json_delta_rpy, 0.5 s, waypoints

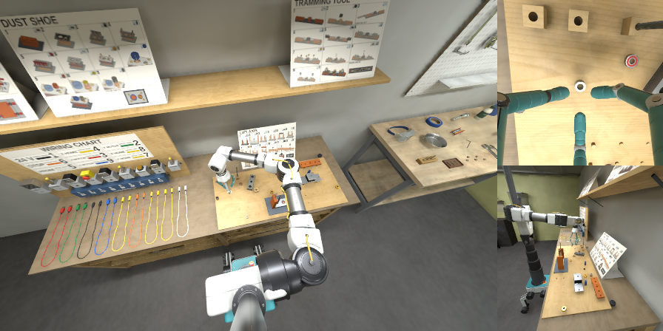R 534 13 79, -5 -10 -99, -43 -89 11, 32, tips 0 -22 199, 19 11 199, -20 11 199. Base. Camera 52 -19 1087, 53 -11 -84, -21 -98 0

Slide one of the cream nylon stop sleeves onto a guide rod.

{"arm": {"position": {"x": 0.2, "y": -4.9, "z": -52.3}, "rotation": {"roll": 0.1, "pitch": -0.2, "yaw": 0.0}, "thumb": {"thumb_x": 0.0, "thumb_y": 0.8, "thumb_z": -0.1}, "index": {"index_x": 0.0, "index_y": 0.1, "index_z": -0.1}, "middle": {"middle_x": 0.3, "middle_y": 0.1, "middle_z": -0.1}}, "base": {"forward": 0.0, "left": -0.1, "turn_left": 0.0}}
